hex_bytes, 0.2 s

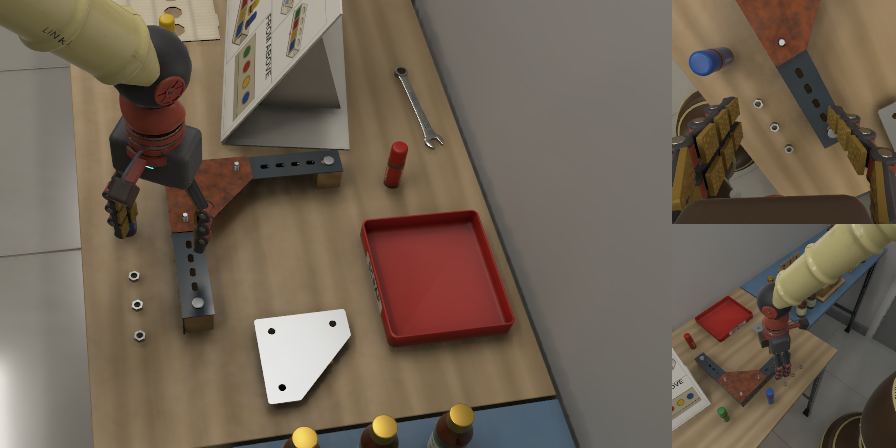R -111 970 701, 1 100 0, 96 -1 -28, 86. Camera 1079, 9 80 60, 99 -11 0

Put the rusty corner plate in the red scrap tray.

9E07DF8017FD8028A2147
